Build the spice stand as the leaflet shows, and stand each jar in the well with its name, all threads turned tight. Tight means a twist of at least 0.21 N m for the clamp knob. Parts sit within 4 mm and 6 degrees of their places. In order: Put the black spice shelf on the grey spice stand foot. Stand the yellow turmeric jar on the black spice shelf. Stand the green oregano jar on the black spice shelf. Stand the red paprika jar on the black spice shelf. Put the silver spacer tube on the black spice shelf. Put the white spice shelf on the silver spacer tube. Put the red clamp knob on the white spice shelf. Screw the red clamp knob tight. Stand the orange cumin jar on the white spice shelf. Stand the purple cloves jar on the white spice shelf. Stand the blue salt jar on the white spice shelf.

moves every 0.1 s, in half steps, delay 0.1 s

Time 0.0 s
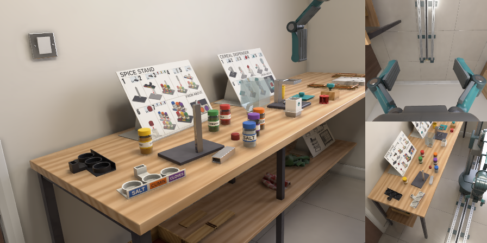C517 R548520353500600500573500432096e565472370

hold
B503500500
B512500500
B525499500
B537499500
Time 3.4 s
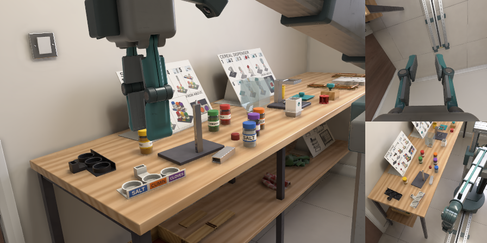C517 R486530335500600500550500413034e505481349

R446546641502538500500
R446544641502538500500
R446544641502536500500
R444544641500536502500
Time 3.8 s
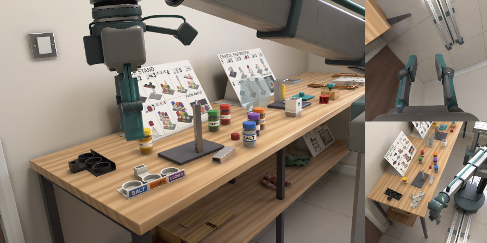C517 R476539360501600500529500404034e497489372

R444544641500536502500
R446544641502536500500
R446544641502536500500
R446544641502536500500
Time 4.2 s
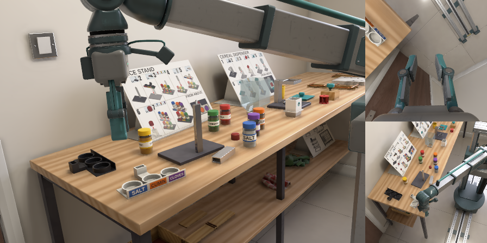C517 R466546385500600500507500400034e489496394

R446544641500538500500
R446544641500538500500
R446544641500536502500
R446546641502536502500
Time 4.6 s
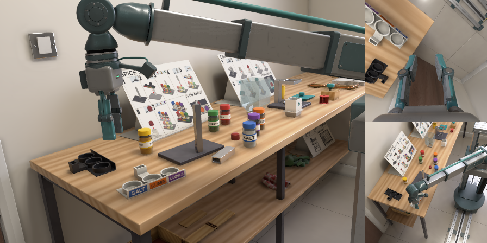C517 R457554410501600499484500401034e480503416

R446544641502536500500
R446544641502536500500
R444544641500536500500
R446544641500536500500
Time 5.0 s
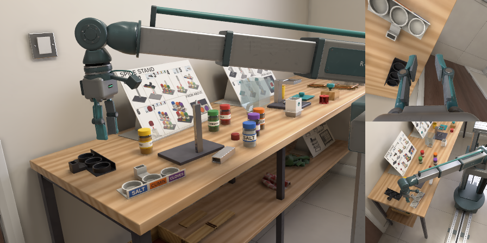C517 R447562436500600500462500407034e471510438

R446544641500536500500
R446544641502538500500
R446544641502538502500
R446542639502536502500
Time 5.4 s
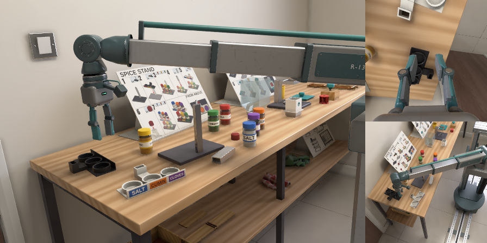C517 R437570461501600499442500418034e461517460

R452540626500532500500
R459534610500528500500
R468526582500522500500
R479518559502516502500
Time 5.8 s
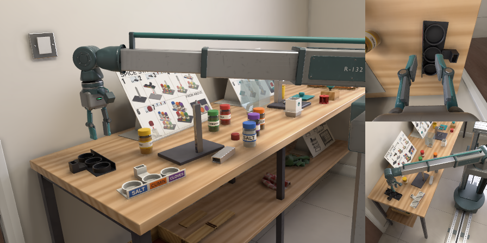C517 R428578484500600499427500432034e453523481

R487510533
hold
R498500502500500500500
hold
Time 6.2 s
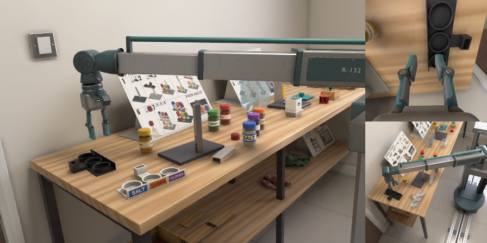C517 R425580492500600500422500437034e450525488

hold
R500510498
R500524494
R497546488
R493564486
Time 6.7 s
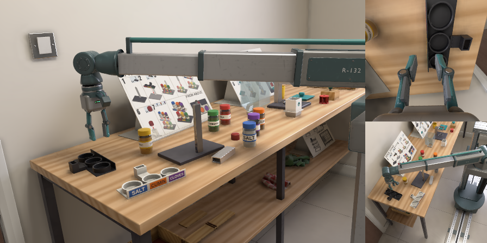C517 R425582491500600500422500437034e450527487

R495576488
R498576492
R500560498
R500542500500500500466
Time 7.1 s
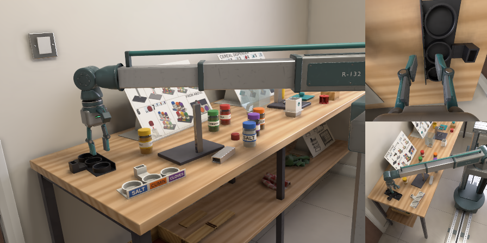C517 R424594489500600500422500437034e449537486

R500524500
R500512500
R500506500
hold
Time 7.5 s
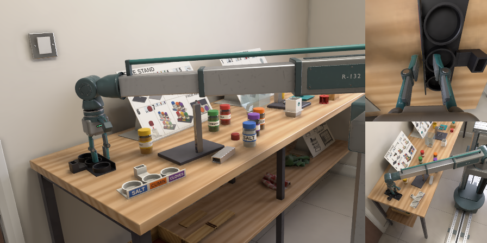C517 R424600489500600500422500437020e449543485

hold
hold
hold
R500488500
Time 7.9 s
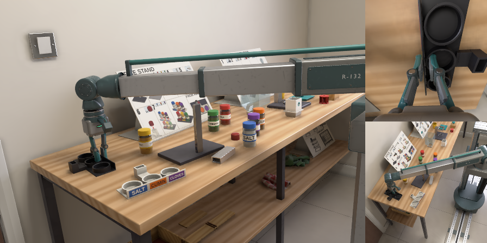C517 R424600489500600500422500437010e449543485

R502474500500498500500
R510452504500492500500
R524438507500482500500
R551430516500462500500
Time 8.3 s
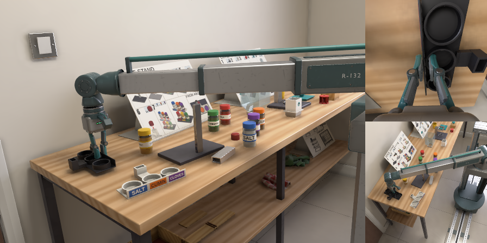C517 R425596489500600500423500436010e450539485

R575428523500444500500
R595424528500428500500
R608418531500418500500
R612416533500414500500
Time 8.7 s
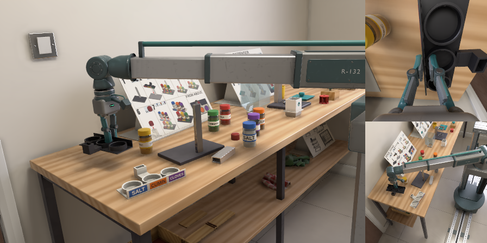C517 R436583493500600500446500416010e461528488

R614414533500412500500
R614414533500412500500
R614416533500412498500
R612418533500414498500
